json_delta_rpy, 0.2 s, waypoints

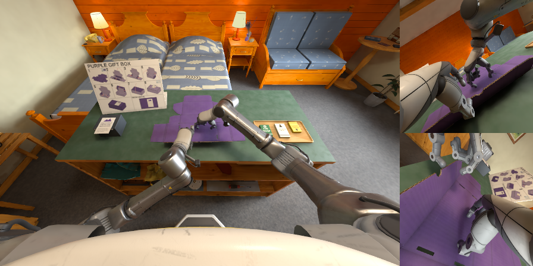R 645 -32 16, 15 -1 -99, 8 100 0, 42, tips 12 11 131, 16 91 132, 7 47 80, -10 44 71. L 529 36 71, 48 -15 -86, -86 11 -50, 20, tips 16 -26 122, 17 -79 123, 7 -47 80, -11 -43 71. Base. Head 0 52. Camera 138 -4 629, 61 0 -79, 0 -100 0

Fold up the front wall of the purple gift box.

{"right": {"position": {"x": -1.0, "y": -1.6, "z": -18.9}, "rotation": {"roll": -2.6, "pitch": 0.9, "yaw": -0.8}, "grip": 0.47, "thumb": {"thumb_x": 0.1, "thumb_y": 0.0, "thumb_z": 0.1}, "index": {"index_x": 2.5, "index_y": 12.3, "index_z": 1.7}, "middle": {"middle_x": 0.0, "middle_y": 0.0, "middle_z": 0.1}, "ring": {"ring_x": -0.1, "ring_y": -0.7, "ring_z": -0.5}}, "left": {"position": {"x": 25.0, "y": 5.0, "z": 5.0}, "rotation": {"roll": 4.1, "pitch": -0.8, "yaw": 2.5}, "grip": 0.17, "thumb": {"thumb_x": -0.1, "thumb_y": -1.2, "thumb_z": 0.2}, "index": {"index_x": 0.0, "index_y": -0.1, "index_z": 0.0}, "middle": {"middle_x": 0.7, "middle_y": 0.0, "middle_z": 0.0}, "ring": {"ring_x": 0.0, "ring_y": 0.0, "ring_z": -0.1}}, "base": {"forward": -0.1, "left": 0.2, "turn_left": 0.0}}
